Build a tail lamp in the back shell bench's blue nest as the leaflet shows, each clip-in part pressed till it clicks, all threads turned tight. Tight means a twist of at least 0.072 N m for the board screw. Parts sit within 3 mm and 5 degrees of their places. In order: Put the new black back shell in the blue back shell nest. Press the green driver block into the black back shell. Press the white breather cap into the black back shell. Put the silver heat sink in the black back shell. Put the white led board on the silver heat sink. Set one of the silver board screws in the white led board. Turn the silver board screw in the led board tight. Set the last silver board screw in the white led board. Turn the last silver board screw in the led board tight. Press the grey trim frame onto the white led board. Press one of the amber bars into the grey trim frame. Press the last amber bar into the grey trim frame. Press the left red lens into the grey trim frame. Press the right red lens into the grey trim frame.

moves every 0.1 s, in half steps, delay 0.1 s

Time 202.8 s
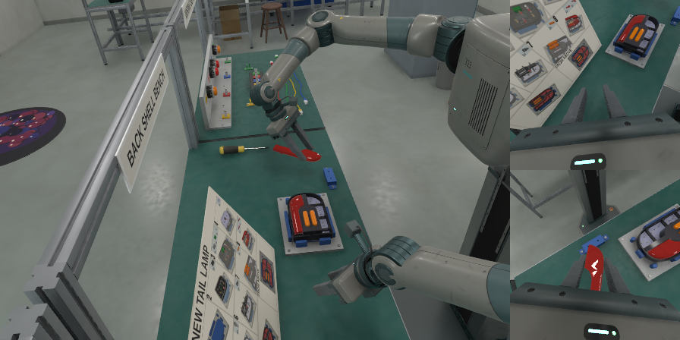C537 R531690515552585489449521417045e554602581 L524687380462581545576500565040e605594296

R509492454500428500500
R509496454501428502500
R508498453501428502500
R507500454500428500500
R504500453500428500500e462496404
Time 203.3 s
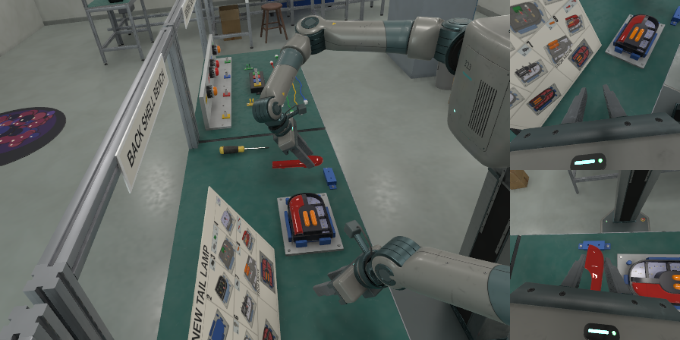C537 R532689504549585519502521402045e542601561 L524687379462581545576500565040e605595296

R503500452500428500500
R503500452498426501500
R503502452498426501500
R502502450498428501500
R500500448498428501500
